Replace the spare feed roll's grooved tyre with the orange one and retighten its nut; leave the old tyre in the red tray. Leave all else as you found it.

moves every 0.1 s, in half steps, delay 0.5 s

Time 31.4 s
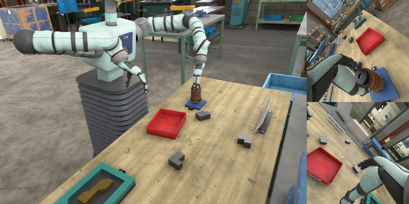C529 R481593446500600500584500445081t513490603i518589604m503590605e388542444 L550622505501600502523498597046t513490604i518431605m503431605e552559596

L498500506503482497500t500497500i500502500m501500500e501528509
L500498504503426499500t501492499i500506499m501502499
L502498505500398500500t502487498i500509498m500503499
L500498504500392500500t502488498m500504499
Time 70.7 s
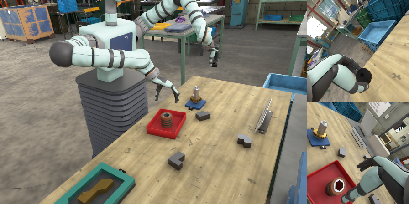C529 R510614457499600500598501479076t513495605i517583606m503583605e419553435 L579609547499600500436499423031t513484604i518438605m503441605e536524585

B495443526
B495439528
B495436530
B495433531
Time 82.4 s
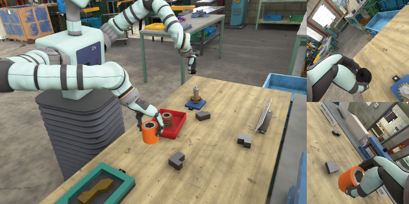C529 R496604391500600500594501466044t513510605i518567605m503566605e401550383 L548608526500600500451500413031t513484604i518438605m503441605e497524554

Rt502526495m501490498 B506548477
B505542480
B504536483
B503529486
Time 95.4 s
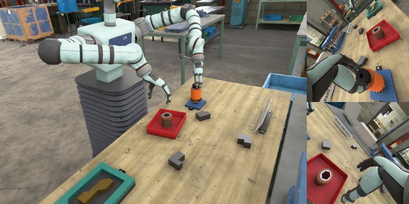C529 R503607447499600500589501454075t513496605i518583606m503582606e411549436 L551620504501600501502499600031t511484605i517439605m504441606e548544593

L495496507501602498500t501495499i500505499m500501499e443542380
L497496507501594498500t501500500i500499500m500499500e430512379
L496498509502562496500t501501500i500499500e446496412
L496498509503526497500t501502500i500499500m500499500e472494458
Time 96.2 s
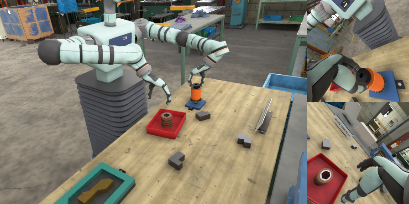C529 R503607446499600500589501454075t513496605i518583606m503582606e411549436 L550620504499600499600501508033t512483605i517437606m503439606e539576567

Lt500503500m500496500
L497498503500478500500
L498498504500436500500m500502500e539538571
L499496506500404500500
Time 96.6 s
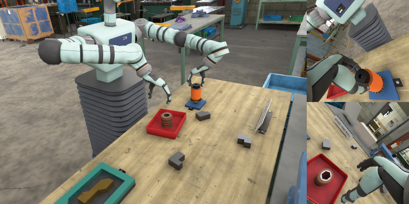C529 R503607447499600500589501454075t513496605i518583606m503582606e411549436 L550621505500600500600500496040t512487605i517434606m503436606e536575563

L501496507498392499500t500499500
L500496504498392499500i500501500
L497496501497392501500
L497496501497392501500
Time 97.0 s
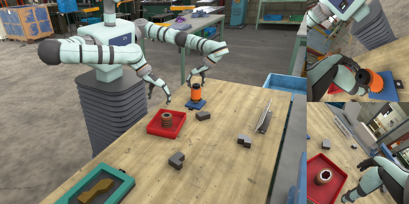C529 R502607446499600500589501454075t513496605i518583606m503582606e411550436 L550621504500600501600500510048t512491605i517431606m503430606e538576565

L497496501497392501500
L497498503497394501500
L497498503497394501500e502486505
L497496501500394500500
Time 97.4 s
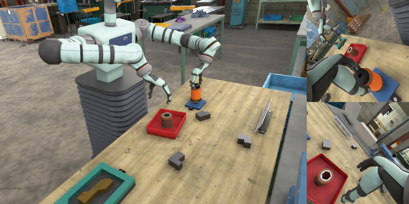C529 R503607447499600500589501454075t513496605i518583606m503582606e411550436 L550621505501600501561498579047t512490605i517431606m503431605e547584588

L498496499500392500500
L500498500500392500500
L499498502501392498500
L499496502501392498500
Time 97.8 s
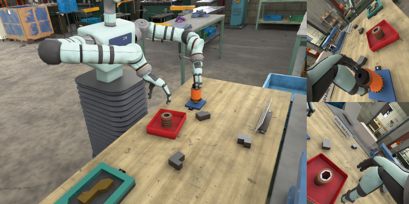C529 R503607447499600500589501454075t513496605i518583606m503582606e411550436 L550621505500600501493499600046t512490605i517431606m503431605e550581601

L497496501501392498500e472450408
L497496501503402499500
L499494502503422499500e469446430
L495498502502440501500e458404430
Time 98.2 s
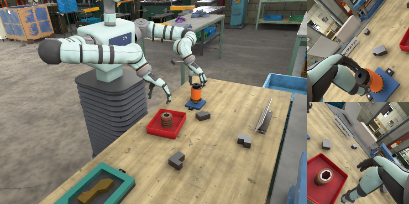C529 R503607447499600500589501454075t513496605i518583606m503582606e411549436 L550621505499600500416499555046t512490605i517431606m503431605e549578593

L496498505502444501500m500501500e435368424
L502490505501446498500t500494500i500506500m500506500e422390429
L505490504501452498500t500493500i500508500m500508500e428440439
L503492503500466500500t500495499i500503499m500502499e450474459
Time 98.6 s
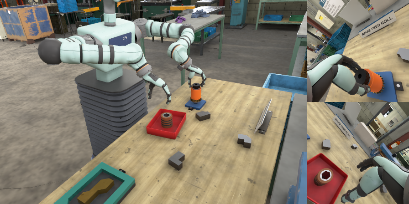C529 R503607446499600500589501454075t513496605i518583606m503582606e411549436 L550621505500600500402499481046t512490605i517431606m503431605e544568575

L501496503500484500500t500499500i500502500m500502500e475494478
L500496504500522500500
L500498504500570500500t501495500i500505500m500503500
L500498504500600500500t501490498i500507498m500503499
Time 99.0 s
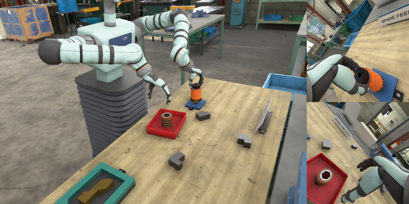C529 R502607446499600500589501454075t513496605i518583606m503582606e411550436 L550621505500600500418500443041t513488605i517434606m503434605e531545559

L498498504500608500500t500487498i500508498m500504499
L498498504499608502500
L498498504499608502500t500488498i500509499m500504500
L498498504500608500500m500504499e553526590
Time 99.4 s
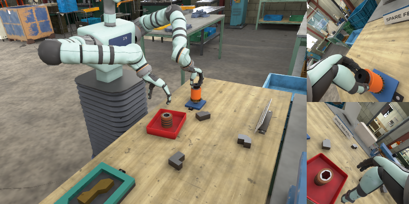C529 R503607446499600500589501454075t513496605i518583606m503582606e412550436 L550621504500600500416500446036t513486605i517437606m503438605e525540555

L498498504500608500500
L498498504499602502500
L499498506499594502500e520520554
L499498506497588501500
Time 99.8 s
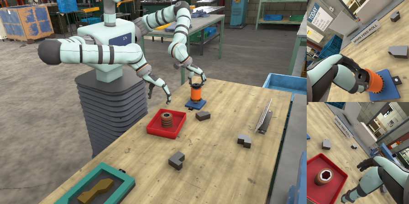C529 R503607447499600500589501454075t513496605i518583606m503582606e411550436 L550621504499600501403499524033t513484605i517438605m503439605e537538571

L499498502498584499500e516544529
L501498503498582499500e523592527
L503498503499588502500
L502498505499600502500
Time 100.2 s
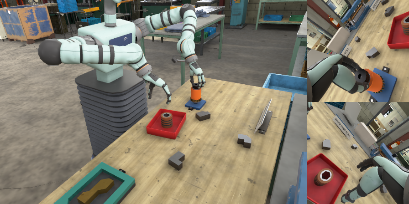C529 R503607447499600500589501454075t513496605i518583606m503582606e411550436 L550621504500600501442499581032t513483605i518438606m503439605e547543589

L498498504500608500500
L499496502500608500500
L499496502500608500500e465554400
L499496502498608499500e448550382
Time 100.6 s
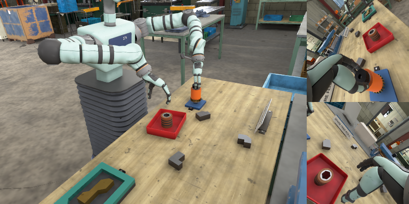C529 R503607447499600500589501454075t513496605i518583606m503582606e411549436 L550621505501600501512499599032t513483605i518438606m503439605e550553597

L498496504500594500500t499494499i500505499m500502499e439526384
L498498504501570498500t499500500i500501500m500500499
L498498504502544496500t500501500i500499500m500499500
L498496506t500502500i500499500m500498500
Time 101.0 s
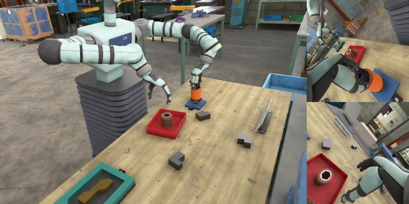C529 R503607447499600500589501454075t513496605i518583606m503582606e411549436 L550621504500600500580500560032t514483605i518438606m503439605e549569588

Lt499502500i500498500m500498500
Lt499503500i500497500m500497500
Lt499505500i500495500m500495501
hold
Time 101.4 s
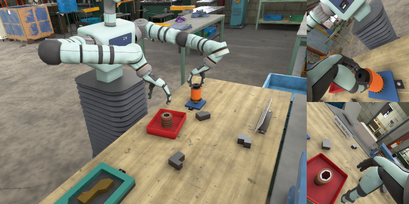C529 R503607446499600500589501454075t513496605i518583606m503582606e411550436 L550621504499600499600501501034t515484605i518437606m503438605e539576566

Lt499503500m500497500
L496498505500502500500
hold
hold
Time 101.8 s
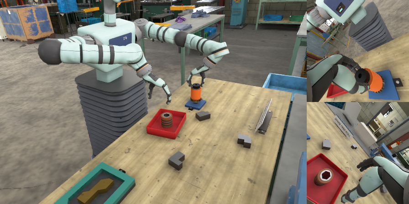C529 R503607447499600500589501454075t513496605i518583606m503582606e411550436 L550621504500600499600500497038t514486605i518434606m503436605e537575563

L498496506i500501499
hold
L498496506500492500500
L498498506500454500500e530524552
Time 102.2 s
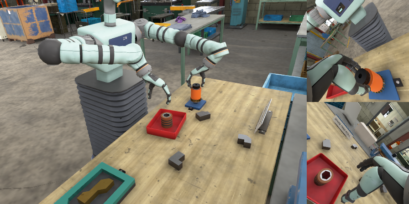C529 R503607446499600500589501454075t513496605i518583606m503582606e411550436 L550621504500600500600500496046t513490605i518431606m503432605e536575563

L498498506500412500500
L499496506500396500500
L500496504498392499500
L499496502498392499500
L497496501497392501500
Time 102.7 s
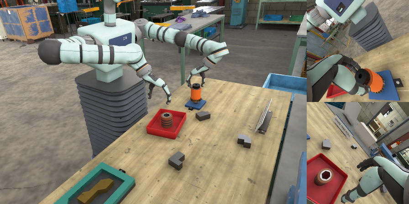C529 R503607446499600500589501454075t513496605i518583606m503582606e411550436 L550621504500600500600500499046t513490605i518432605m503432605e537575564

L497496501497392501500
L497496503497392501500
L497496503497394501500
L497498501497394501500
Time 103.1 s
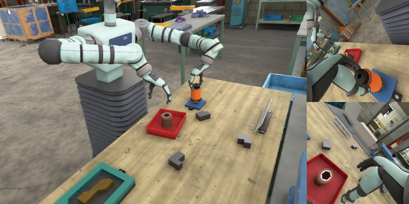C529 R503607447499600500589501454075t513496605i518583606m503582606e411549436 L550621505501600501575498566046t513490605i518432605m503432605e547582587

L498496499500394500500
L500496500500392500500
L500496500500392500500
L499496502501392498500
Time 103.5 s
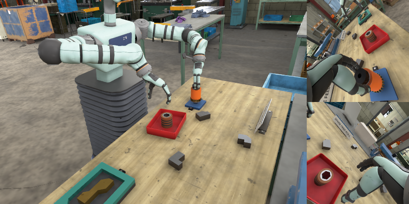C529 R503607447499600500589501454075t513496605i518583606m503582606e411549436 L550621505501600502512498599046t513490605i518432605m503432605e551578601

L497496501501392498500
L497496501501396498500
L499496502503414499500
L497496503504434502500e464450437
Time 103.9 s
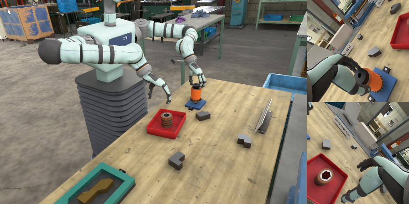C529 R503607447499600500589501454075t513496605i518583606m503582606e411550436 L550621505499600500428499569046t513490605i518432605m503432605e550573594

L494498504504444502500e447402431
L498496504501446498500t500497500i500504500m501503500e426386425
L503490503499450497500t500491500i500505500m501509500e424420433
L503490503500460500500t500490500i500505500m500505500e439458450
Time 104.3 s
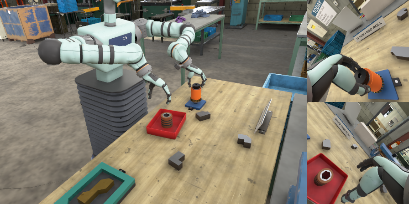C529 R503607446499600500589501454075t513496605i518583606m503582606e411549436 L550622505500600499400500495046t513490605i518432605m503431605e545566576

L503494503500474500500t500495500i500505500m500505500e460486466
L501496503500498500500t500500499i500500501m500501500
L500498504500546500500t501496499i499502500m500502499
L500498504500590500500t501490498i499505499m500503499
